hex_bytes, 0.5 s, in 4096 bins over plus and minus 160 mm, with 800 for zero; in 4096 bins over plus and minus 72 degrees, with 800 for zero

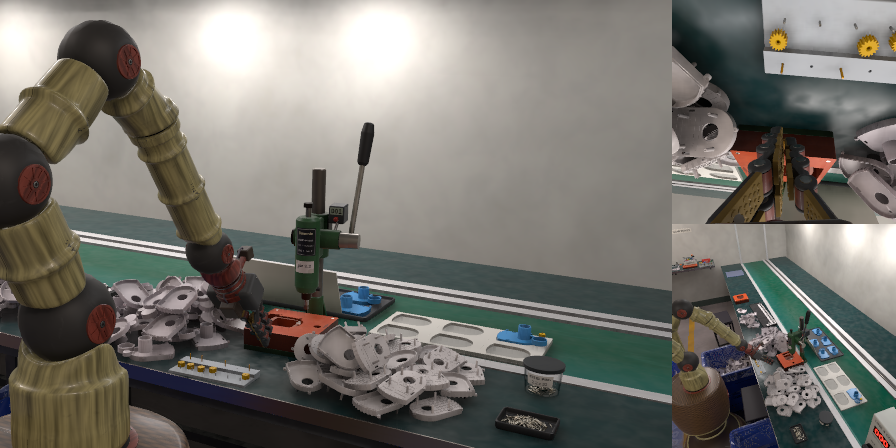R -132 528 1484, 29 75 60, -94 11 32, 1. Base. Camera 596, 1 20 98, 100 -3 0

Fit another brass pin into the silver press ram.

787804816823787808FF0800800800
